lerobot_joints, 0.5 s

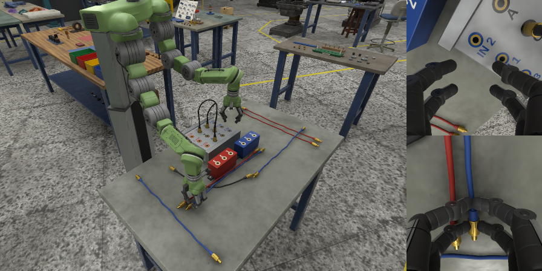R joints 43 27 25 43 38 -115 26, 474 -573 19, 0 -2 -100, 86 -52 1, 0, tips 18 -8 142, 18 5 141, -18 11 144, -18 -13 144. L joints -30 25 45 37 51 -137 85, 551 -74 132, 0 2 -100, -100 -5 0, 44, tips 18 30 146, 18 -30 146, -18 -30 146, -18 30 146. Torso joints 781. Base. Camera 665 -1179 852, -19 77 -60, 97 23 -1
{"right_j1.pos": 43.3, "right_j2.pos": 27.4, "right_j3.pos": 24.6, "right_j4.pos": 42.8, "right_j5.pos": 37.5, "right_j6.pos": -115.4, "right_j7.pos": 26.1, "right_grip.pos": 0, "right_thumb_x.pos": 18.2, "right_thumb_y.pos": -8.1, "right_thumb_z.pos": 142.2, "right_index_x.pos": 18.4, "right_index_y.pos": 4.9, "right_index_z.pos": 140.9, "right_middle_x.pos": -18.4, "right_middle_y.pos": 10.5, "right_middle_z.pos": 143.5, "right_ring_x.pos": -18.4, "right_ring_y.pos": -12.6, "right_ring_z.pos": 143.6, "left_j1.pos": -30.5, "left_j2.pos": 24.8, "left_j3.pos": 44.8, "left_j4.pos": 37.3, "left_j5.pos": 50.8, "left_j6.pos": -137.1, "left_j7.pos": 84.8, "left_grip.pos": 35, "left_thumb_x.pos": 18.3, "left_thumb_y.pos": 30.0, "left_thumb_z.pos": 146.4, "left_index_x.pos": 18.4, "left_index_y.pos": -30.4, "left_index_z.pos": 146.3, "left_middle_x.pos": -18.4, "left_middle_y.pos": -30.4, "left_middle_z.pos": 146.1, "left_ring_x.pos": -18.4, "left_ring_y.pos": 30.2, "left_ring_z.pos": 146.4, "t1.pos": 781.0, "forward.pos": 0.0, "left.pos": 0.0, "turn_left.pos": 0.0}

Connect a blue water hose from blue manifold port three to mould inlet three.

{"right_j1.pos": 43.3, "right_j2.pos": 27.8, "right_j3.pos": 23.5, "right_j4.pos": 42.3, "right_j5.pos": 36.9, "right_j6.pos": -113.9, "right_j7.pos": 25.3, "right_grip.pos": 17, "right_thumb_x.pos": 18.2, "right_thumb_y.pos": -18.6, "right_thumb_z.pos": 147.0, "right_index_x.pos": 18.4, "right_index_y.pos": 19.4, "right_index_z.pos": 147.1, "right_middle_x.pos": -18.4, "right_middle_y.pos": 21.9, "right_middle_z.pos": 147.7, "right_ring_x.pos": -18.4, "right_ring_y.pos": -21.1, "right_ring_z.pos": 148.2, "left_j1.pos": -30.5, "left_j2.pos": 25.3, "left_j3.pos": 44.5, "left_j4.pos": 37.1, "left_j5.pos": 50.6, "left_j6.pos": -137.0, "left_j7.pos": 84.7, "left_grip.pos": 35, "left_thumb_x.pos": 18.3, "left_thumb_y.pos": 30.0, "left_thumb_z.pos": 146.4, "left_index_x.pos": 18.4, "left_index_y.pos": -30.1, "left_index_z.pos": 146.2, "left_middle_x.pos": -18.4, "left_middle_y.pos": -30.3, "left_middle_z.pos": 146.1, "left_ring_x.pos": -18.4, "left_ring_y.pos": 30.0, "left_ring_z.pos": 146.5, "t1.pos": 780.6, "forward.pos": 0.0, "left.pos": 0.0, "turn_left.pos": 0.0}
